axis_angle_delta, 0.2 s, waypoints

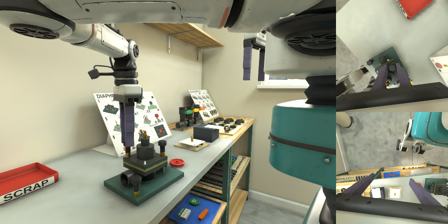R 321 -280 1150, 0 0 -100, 0 100 0, 128. L 484 206 954, 0 0 -100, 97 -24 0, 32. Base. Camera 11 480 1113, 73 -67 -13, -68 -73 0

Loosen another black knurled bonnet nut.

right position: 0.0 0.0 0.0
left position: 0.0 0.0 0.0; rotation: 0.00 0.00 -1.00 29.4
base: 0.0 0.0 0.0
